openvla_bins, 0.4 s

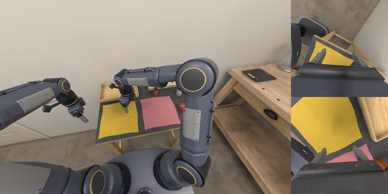R -104 54 630, 0 64 77, 26 -74 62, 87. L -358 101 563, 0 64 77, -58 -63 53, 87. Base. Head -10 50. Camera 618, 0 -64 -77

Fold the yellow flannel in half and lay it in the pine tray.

130 141 137 128 93 86 202 152 138 153 127 163 170 202 128 128 128 128 128
